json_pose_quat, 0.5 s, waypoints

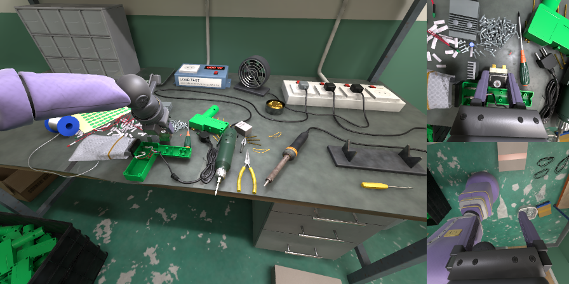R 263 -233 250, 0 0 -100, 0 -100 0, 68. L 543 211 61, 48 0 -88, -1 -100 0, 30. Camera 163 12 375, 74 11 -67, 14 -99 0
{"right": {"position": [0.263, -0.233, 0.250], "rotation": [0.000, -1.000, -0.001, 0.001], "gripper": 0.068}, "left": {"position": [0.543, 0.211, 0.061], "rotation": [0.001, 0.969, -0.006, 0.246], "gripper": 0.030}}

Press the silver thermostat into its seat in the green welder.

{"right": {"position": [0.262, -0.233, 0.249]}, "left": {"position": [0.452, 0.241, 0.085], "rotation": [0.002, 0.970, 0.002, 0.243], "gripper": 0.000}}
